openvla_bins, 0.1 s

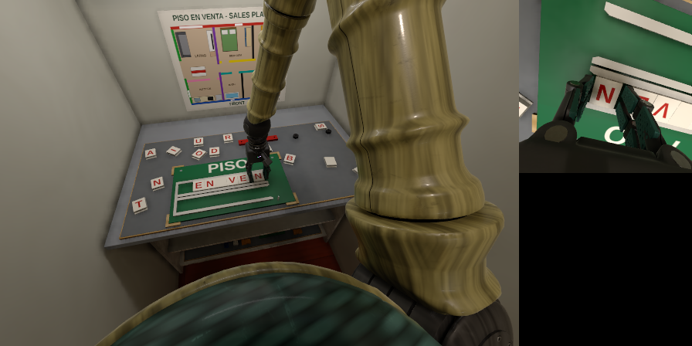R -6 1 809, 1 67 74, -98 16 -13, 51. Head -25 48. Camera 648, 0 -67 -74

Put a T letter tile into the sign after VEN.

126 124 122 128 128 128 116 128 128
